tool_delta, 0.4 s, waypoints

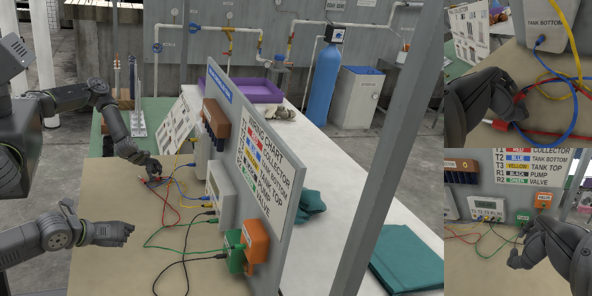R -210 689 787, 13 74 66, 98 -21 5, 15, tips 14 20 91, 14 59 91, 6 36 62, -8 34 55, -18 33 50. L -188 854 1331, 41 88 -23, -35 -7 -93, 15, tips 14 -20 90, 14 -59 92, 5 -37 62, -8 -34 55, -18 -32 50. Base. Camera 879, 4 46 89, 100 -10 0

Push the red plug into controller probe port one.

R500500500500500500499t500500500i499501500m500500499r500500500l500500500 L495496516500500500501t499500500m499500500r500500500l500500500 B500500500
